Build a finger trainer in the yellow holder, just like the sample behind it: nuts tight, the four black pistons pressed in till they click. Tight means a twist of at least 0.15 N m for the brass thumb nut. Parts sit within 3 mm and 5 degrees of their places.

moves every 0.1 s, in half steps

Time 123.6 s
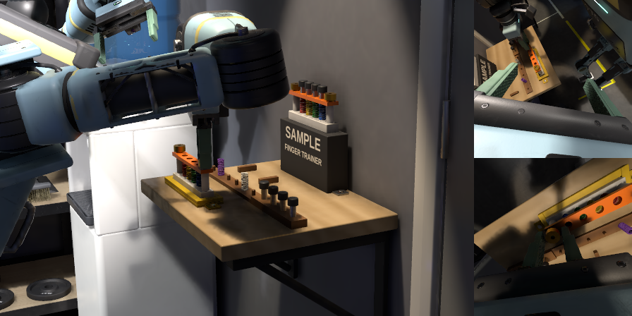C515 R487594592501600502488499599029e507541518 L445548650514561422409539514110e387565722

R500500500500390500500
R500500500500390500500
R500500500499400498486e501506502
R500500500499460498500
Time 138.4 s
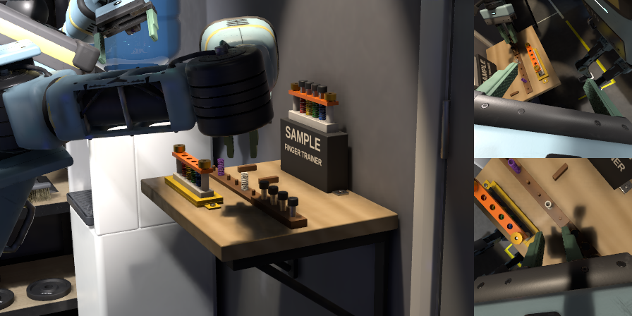C515 R506588588505589545599500488030e499544488 L445548650514561422409539514110e386565722

R544508490534500497500
R537518493528500498500
R522532496517500498500
R508540498
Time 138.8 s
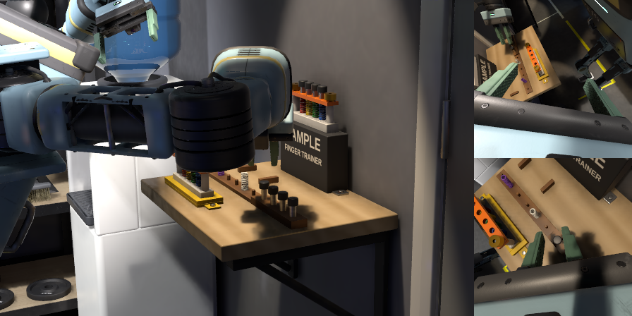C515 R514592586507579561599500489030e494552478 L445548650514561422409539514110e387565722

R500530500e499502498
R500514500e500496500
hold
hold
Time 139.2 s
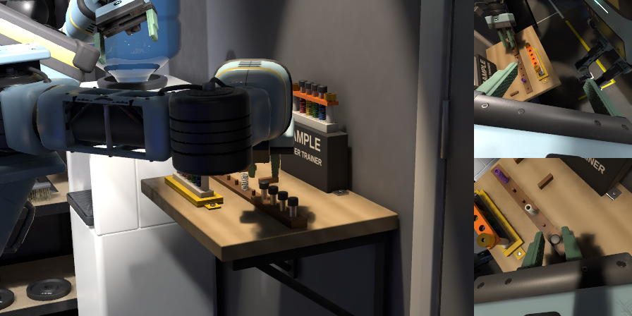C515 R514596586507578562599500489030e494552478 L445548650514561422409539514110e387565722

hold
R499516498
R500530496
R501532497
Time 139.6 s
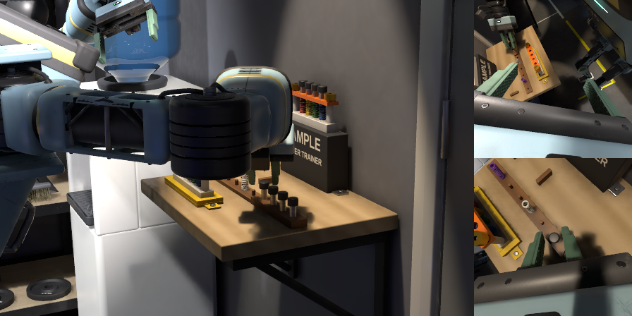C515 R514600585507578562599500489030e494554477 L445548650514561422409539514110e387565722

R499524498
R500512500
hold
hold
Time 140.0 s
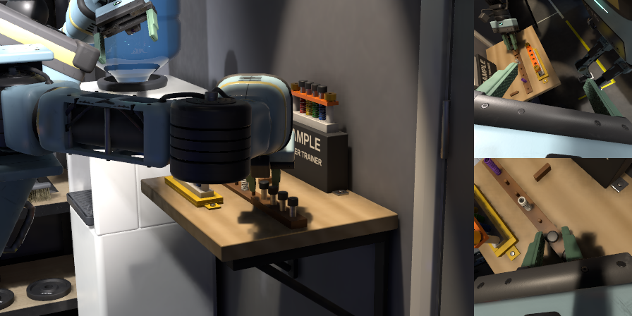C515 R514603585507578562599500489030e494555477 L445548650514561422409539514110e387565722

R498500501500500500470
hold
R500500500
hold
R500498500
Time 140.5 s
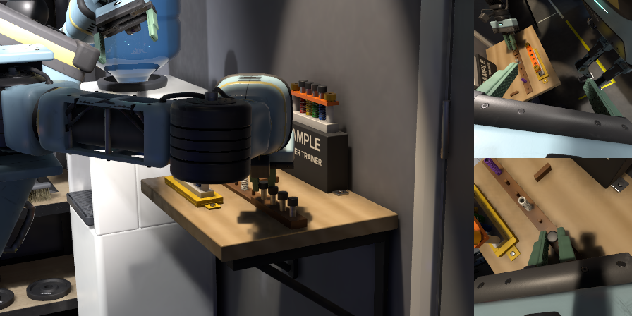C515 R514603586507578562599500489016e494555477 L445548650514561422409539514110e387565722

R500484500
R498468501
R488452508500498500500
R475444517500492500500
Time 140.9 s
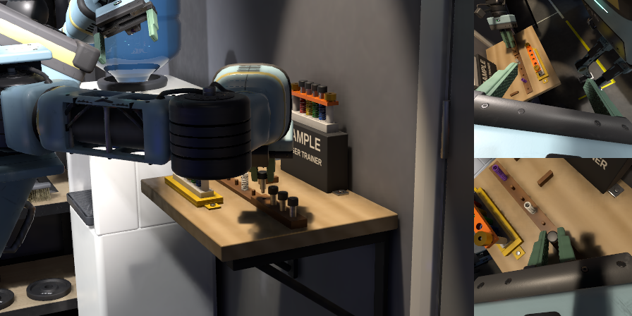C515 R513596586507578562599500489016e494553477 L445548650514561422409539514110e387565722

R453454532498480501500
R435468545500468500500e523482542
R422478554500464500500e526480550
R415478554500464500500
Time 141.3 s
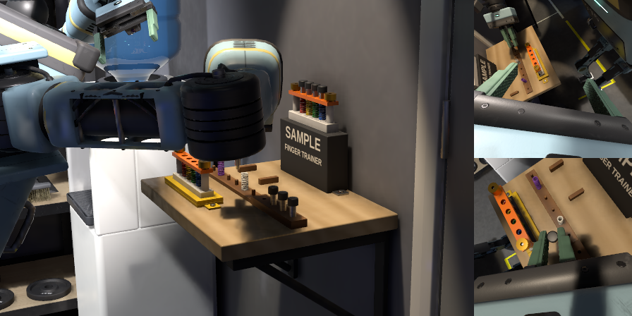C515 R500588595494579561600500509016e499549486 L445548650514561422409539514110e387565722

R415478554500464500500
R419478553500464500500
R434482543500470500500
R453486532501480502500
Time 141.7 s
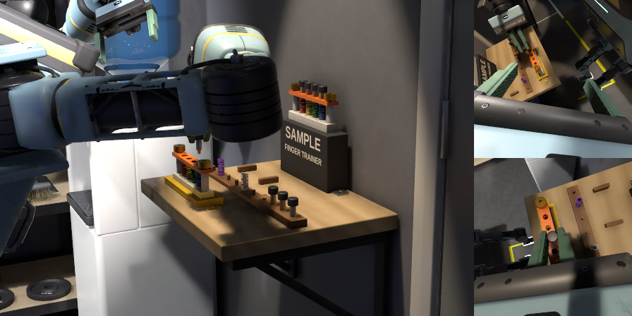C515 R483584607479579558594499534016e504547500 L445548650514561422409539514110e387565722

R475492517501490502500
R491498504500496500500
hold
R500500500
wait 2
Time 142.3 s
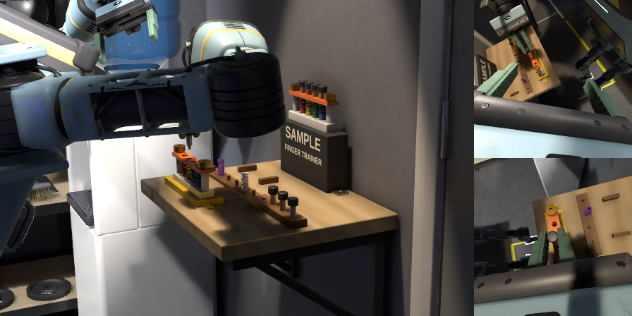C515 R479583609476579557592500539016e505546503 L445548650514561422409539514110e387565722

R493500517
R486502536
R485512538e508492539
R490520529
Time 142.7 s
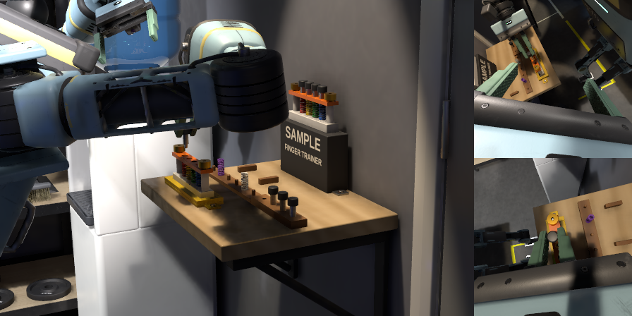C515 R477584615476579556592500539016e506546509 L445548650514561422409539514110e387565722

R494526514502500499500
R497528504
R500522500
R500516500
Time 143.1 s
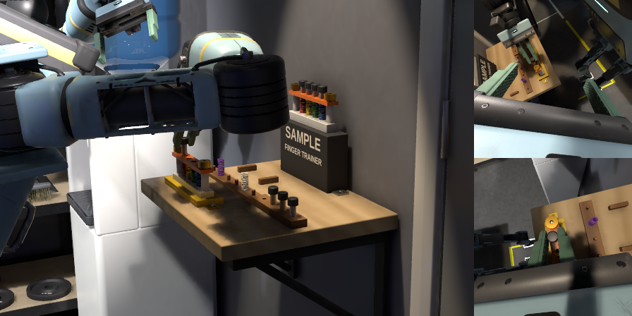C515 R477589617477579557592499539016e507548511 L445548650514561422409539514110e387565722

R500510500
hold
R500500500
hold
R500500500
R500506500
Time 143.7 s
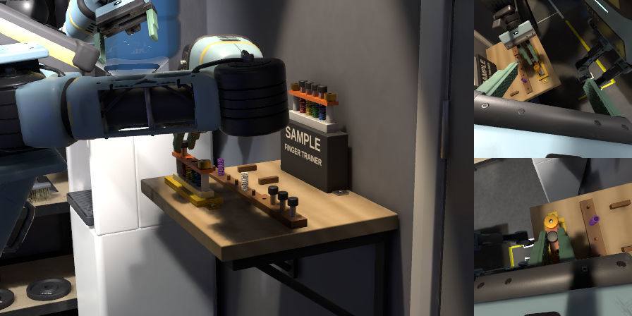C515 R476591617477579557592499539016e507549511 L445548650514561422409539514110e387565722

R500512500
R500514500
R500518500
R500522500
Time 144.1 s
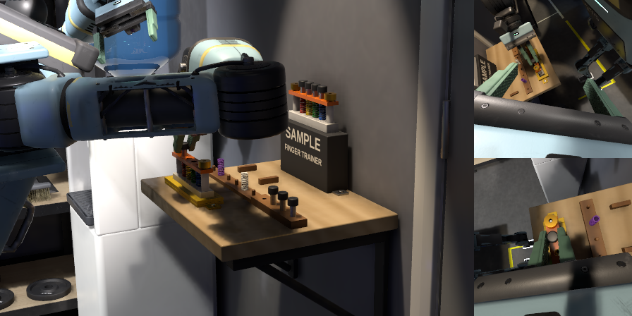C515 R477592617477578558592498539016e507550511 L445548650514561422409539514110e386565722

R500524500
hold
hold
R500512500
